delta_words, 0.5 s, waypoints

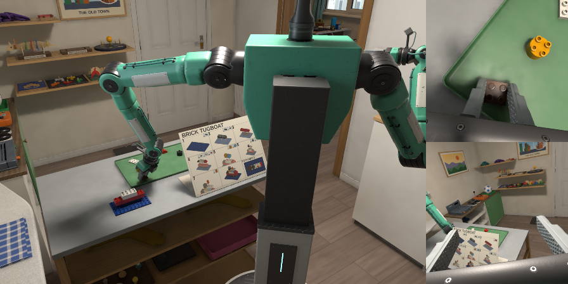R 616 305 1351, -86 7 50, 50 2 86, 110. L -350 869 1337, -40 88 26, 54 0 84, 31. Base. Camera 1700, -1 46 89, 100 1 0

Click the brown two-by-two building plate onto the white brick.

R near 1 tipaway 0 L left 20 up 45 near 57 ccw 15 close 10 B500500500
